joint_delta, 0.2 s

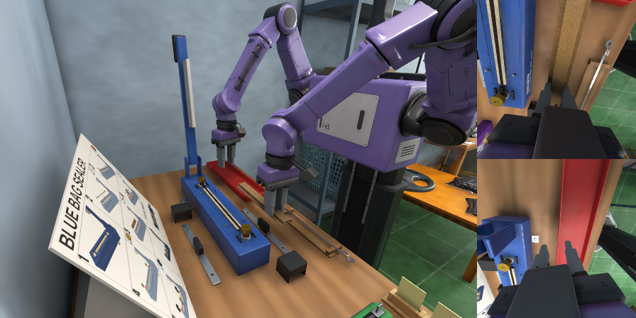R joints 154 0 6 120 5 -40 94, 433 -214 901, 0 0 -100, -96 -26 0, 34. L joints 138 9 34 111 -30 -51 -20, 439 79 884, 0 0 -100, -100 0 0, 23. Torso joints 705. Base. Camera 788 493 1231, -46 -81 -37, -87 49 3

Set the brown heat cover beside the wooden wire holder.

R499500500499500500500500 L485474463560433604517497
